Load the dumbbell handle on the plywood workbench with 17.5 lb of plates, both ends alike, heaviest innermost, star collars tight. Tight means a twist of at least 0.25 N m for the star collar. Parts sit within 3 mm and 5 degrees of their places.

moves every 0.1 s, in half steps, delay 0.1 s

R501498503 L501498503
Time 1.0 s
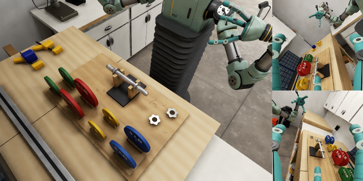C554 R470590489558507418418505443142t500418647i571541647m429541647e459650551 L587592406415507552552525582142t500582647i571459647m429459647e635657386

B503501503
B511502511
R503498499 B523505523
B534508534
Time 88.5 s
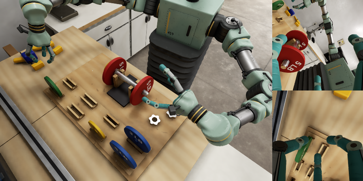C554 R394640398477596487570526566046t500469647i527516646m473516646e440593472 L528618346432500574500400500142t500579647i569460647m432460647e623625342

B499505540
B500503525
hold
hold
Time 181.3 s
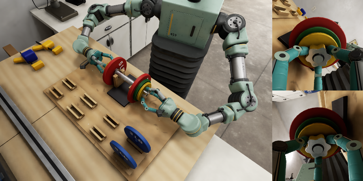C554 R468659408575500434543575550045t500470646i528514646m474517646e442644514 L517659365425500566508401508045t500531646i524483646m472486646e626659355

Rt500498500i501501500m498501500 L509496499497502501500t500502500i502499500m499499500
R497496507t500497500i502502500m497501500 L510496497t500503500i503499500m498498500
R483496521t500496500i502502500m497502500 L526496484t500504500i503499500m497498500
R465492540t500488500i509507500m489505500 L543492468t500511500i513495500m490493500
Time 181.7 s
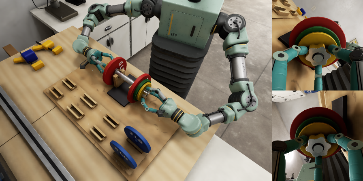C554 R468659409575500434544574550051t500467646i531515647m472518646e442643515 L518659364426500567508401509051t500534646i527481647m470485647e626658355

R455476558i509507500m490504500 L564476459t500509500i513495500m491494500
R457456569i506506500 L575456459i510497500m494495500
R466436575m496501500 L579436469i504499500
R472424575 L579424476t500501500e558454491
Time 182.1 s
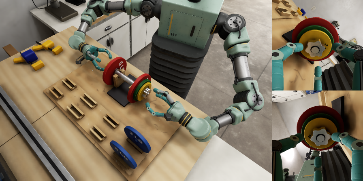C554 R460656417575500434544574550071t500456646i539521647m463522646e441634519 L527656358426500567508401510072t500544646i538477647m462479647e632655354

R478424566e499350502 L571426483e552456493
R482434555 L560436485e543462496
R490456535 L538460491
R497478518
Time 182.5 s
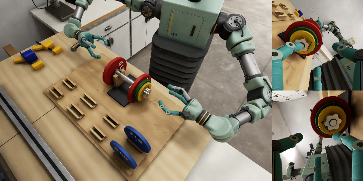C554 R455644428575500433544574550073t500455646i539522647m462523646e441607521 L539644354426501567508401510073t500545646i539477647m461478647e642648353

hold
hold
R503498503500500500500
hold
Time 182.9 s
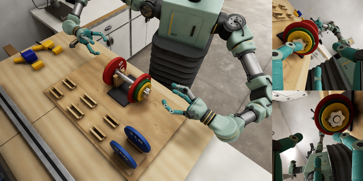C554 R454641430575500434544574550073t500455646i539522647m461523646e441604521 L541642354426500567508401510073t500545646i539477647m461478647e644646353

hold
hold
hold
L504498501
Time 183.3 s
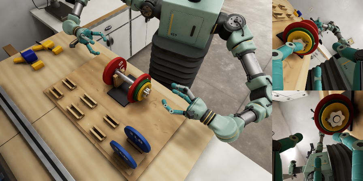C554 R454641431575500433545574550073t500455646i539522647m461523646e441603521 L541642354426500567508401510073t500545646i539477647m461478647e644647353

hold
hold
L504496501
hold
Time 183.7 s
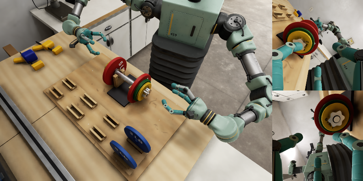C554 R454641431575500433545574550073t500455646i539522647m461523646e441604521 L541642354426500567508401510073t500545646i539477647m461478647e644647353

hold
hold
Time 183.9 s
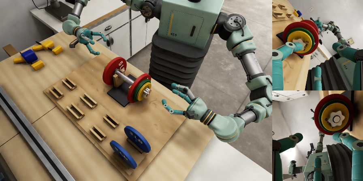C554 R454641431575500433545574550073t500455646i539522647m461523646e441604521 L541642354426500567508401510073t500545646i539477647m461478647e644646353

R504496501
hold
hold
hold
hold
hold
hold
hold
hold
hold
L504498501
done
